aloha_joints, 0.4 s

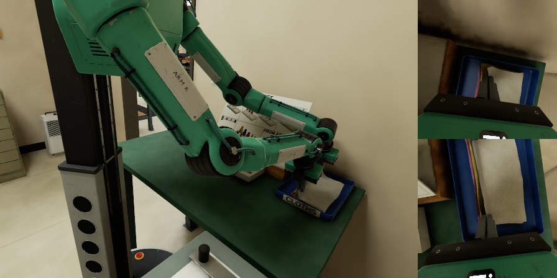R joints 34 -2 -53 59 29 -64 -10, 614 94 49, 20 28 -94, 81 -58 0, 2. L joints 42 11 -43 47 14 -74 81, 727 251 50, 20 28 -94, 81 -58 0, 2. Torso joints 908. Base. Camera 336 -645 507, -9 92 -38, 99 12 6
[0.728, 0.192, -0.743, 0.821, 0.251, -1.285, 1.409, 0.02, 0.595, -0.039, -0.920, 1.037, 0.503, -1.112, -0.178, 0.02, 0.908, 0.000, 0.000, 0.000]

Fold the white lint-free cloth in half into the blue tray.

[0.728, 0.192, -0.742, 0.823, 0.252, -1.287, 1.408, 0.16, 0.592, -0.036, -0.920, 1.045, 0.503, -1.116, -0.177, 0.11, 0.908, 0.000, 0.000, 0.000]
